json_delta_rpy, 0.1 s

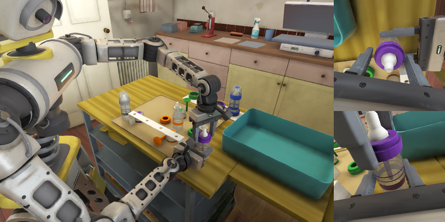R 510 102 54, 72 67 -19, 69 -73 0, 50. L 505 99 111, 0 0 -100, -92 -40 0, 64. Base. Camera 337 -503 603, 4 85 -53, 100 -6 -2

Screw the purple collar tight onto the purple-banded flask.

{"right": {"grip": 0.36}, "left": {"rotation": {"roll": 0.2, "pitch": -0.1, "yaw": 11.7}}}
